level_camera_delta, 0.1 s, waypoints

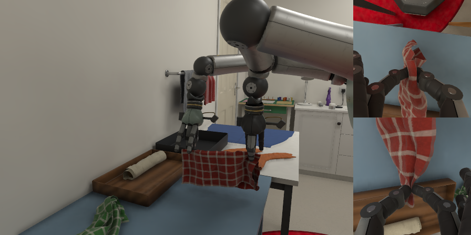R 52 287 883, -10 97 -24, -40 -26 -88, 0, tips 0 -10 145, 23 77 145, 0 6 148, -23 78 145. L 253 284 792, 3 100 6, -40 7 -91, 0, tips 0 9 145, 23 -84 143, 0 -8 147, -23 -77 145. Camera 448, 0 19 98, 100 0 0

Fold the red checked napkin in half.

R500500500501500500500t500512495i500501500m500481491r500500500 L500501500t500489495i500495497m500517492r500500500
